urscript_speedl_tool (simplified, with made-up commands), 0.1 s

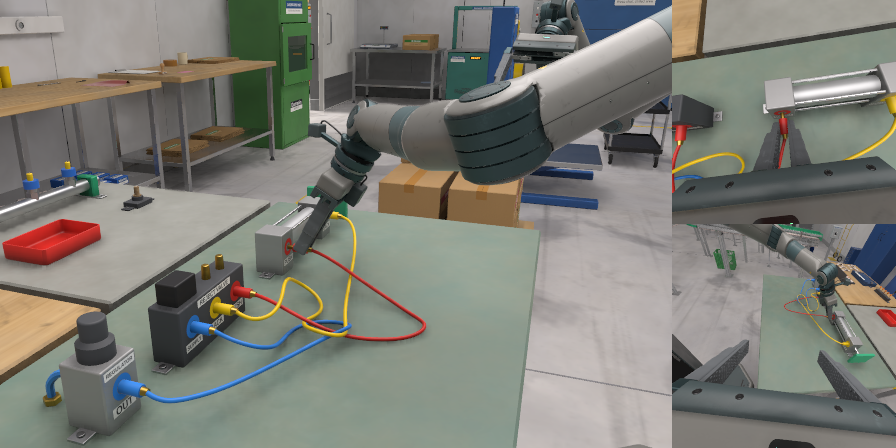R 402 162 1277, -41 60 -68, -86 -3 50, 128. L -59 401 1027, -46 87 16, 33 0 94, 14. Camera 1310, 0 33 94, 100 0 0

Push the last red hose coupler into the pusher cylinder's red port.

right: speedl(in_tool([0.000, 0.000, 0.000, 0.00, 0.00, 0.00]), a=5)
right: rq_move(0)
left: speedl(in_tool([0.046, -0.007, 0.024, -0.04, 0.09, -0.02]), a=5)
left: rq_move(255)
